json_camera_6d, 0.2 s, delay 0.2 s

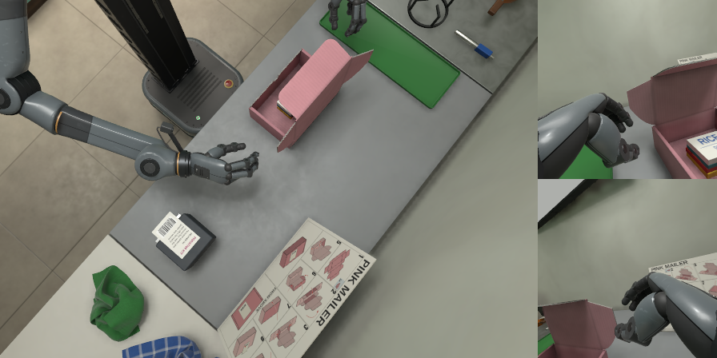R -54 -64 812, 76 -39 51, 64 60 -49, 34, tips 16 22 124, 26 72 125, 6 72 125, -13 40 67. L 204 -421 921, -7 69 72, -76 -51 41, 31, tips 16 -23 123, 26 -71 125, 6 -70 125, -13 -40 67. Base. Camera 1011, 1 -13 -99
{"right": {"position": [-0.054, -0.064, 0.812], "rotation": [0.114, -0.701, -0.704, 0.637, 0.595, -0.489], "gripper": 0.034, "thumb": [0.016, 0.022, 0.124], "index": [0.026, 0.072, 0.125], "middle": [0.006, 0.072, 0.125], "ring": [-0.013, 0.040, 0.067]}, "left": {"position": [0.204, -0.421, 0.921], "rotation": [-0.651, 0.515, -0.558, -0.756, -0.508, 0.413], "gripper": 0.031, "thumb": [0.016, -0.023, 0.123], "index": [0.026, -0.071, 0.125], "middle": [0.006, -0.070, 0.125], "ring": [-0.013, -0.040, 0.067]}, "base": [0.000, 0.000, 0.000]}

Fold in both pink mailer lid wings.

{"right": {"position": [-0.036, -0.055, 0.820], "rotation": [0.306, -0.495, -0.813, 0.600, 0.764, -0.240], "gripper": 0.032, "thumb": [0.016, 0.022, 0.124], "index": [0.026, 0.071, 0.125], "middle": [0.006, 0.072, 0.125], "ring": [-0.013, 0.040, 0.067]}, "left": {"position": [0.250, -0.415, 0.895], "rotation": [-0.503, 0.427, -0.751, -0.835, -0.464, 0.295], "gripper": 0.031, "thumb": [0.017, -0.023, 0.123], "index": [0.026, -0.071, 0.125], "middle": [0.006, -0.070, 0.125], "ring": [-0.013, -0.040, 0.067]}, "base": [0.000, 0.000, 0.000]}
